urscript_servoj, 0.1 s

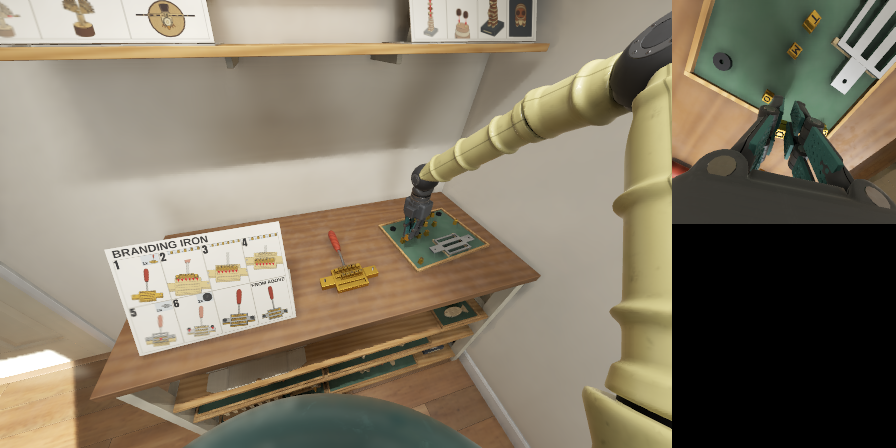R joints 130 18 17 95 -38 -45 75, 799 -237 89, -1 -2 -100, -75 -66 2, 12. Torso joints 655. Base. Camera 135 5 663, 77 6 -64, 7 -100 0
servoj([2.2684, 0.3086, 0.3025, 1.6516, -0.6588, -0.7826, 1.3163])
rq_move(228)
set_torso([0.655])
set_base([0.000, 0.000, 0.0000])

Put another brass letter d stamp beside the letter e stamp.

servoj([2.2699, 0.3047, 0.3699, 1.6949, -0.7392, -0.8088, 1.1219])
rq_move(255)
set_base([0.000, 0.000, -0.0006])
